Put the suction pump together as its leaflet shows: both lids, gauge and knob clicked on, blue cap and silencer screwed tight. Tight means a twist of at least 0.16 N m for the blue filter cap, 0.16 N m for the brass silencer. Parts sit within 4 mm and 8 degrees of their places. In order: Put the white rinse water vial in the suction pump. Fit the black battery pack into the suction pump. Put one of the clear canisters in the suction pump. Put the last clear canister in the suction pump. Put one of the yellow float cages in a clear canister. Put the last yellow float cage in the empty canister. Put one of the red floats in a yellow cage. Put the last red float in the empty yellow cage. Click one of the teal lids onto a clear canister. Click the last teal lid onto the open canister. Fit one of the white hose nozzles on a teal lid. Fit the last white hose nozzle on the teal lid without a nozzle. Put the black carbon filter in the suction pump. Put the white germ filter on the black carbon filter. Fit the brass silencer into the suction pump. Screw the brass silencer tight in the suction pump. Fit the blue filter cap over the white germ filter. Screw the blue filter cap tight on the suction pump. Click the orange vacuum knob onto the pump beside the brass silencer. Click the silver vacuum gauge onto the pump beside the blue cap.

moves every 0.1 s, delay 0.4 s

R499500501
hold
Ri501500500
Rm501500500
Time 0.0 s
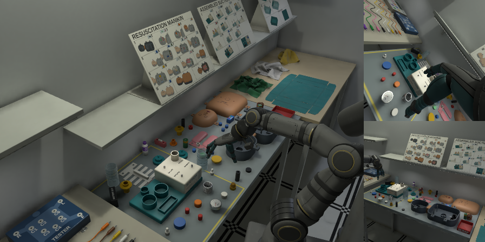C533 R533688480500600500405500532081t513490603i520589604m505590605e606634413

Ri502500500m502500500
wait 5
B502496496
B506486487
B511472475
B516459463
B520449453
B523443447
B523441445
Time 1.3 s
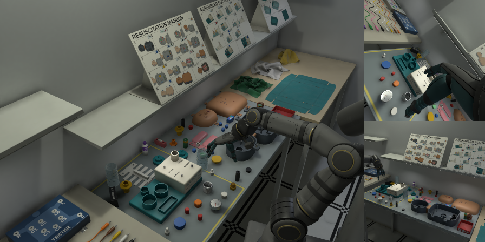C533 R535688487500600500406500535081t513490603i520589604m505590605e605634418

B522443448
B520450454
B516460463
B511473474
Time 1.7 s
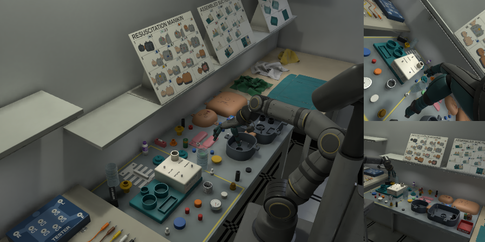C533 R544688514500600500411500546081t513490603i520589604m505590605e606634439

B505486487
hold
hold
hold
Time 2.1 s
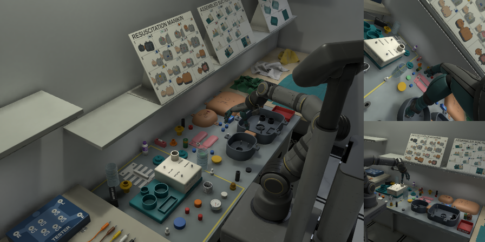C533 R558688541500600500418500557081t513490603i520589604m505590605e609634456

hold
hold
hold
R489503502500502500500t500504501i500492501m500495500
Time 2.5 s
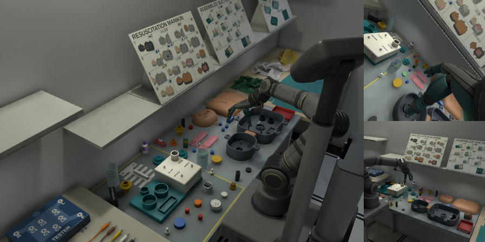C533 R559688542500600500418500558081t513490603i520589604m505590605e609634456

R477507505501504501500t500510501i500487501m500489500
R459515508502508501500t500511501i500487500m500488500
R445521511503512502500t500513500i500489500m500488500
R435527512504515502500t500511500i500489500m500488500
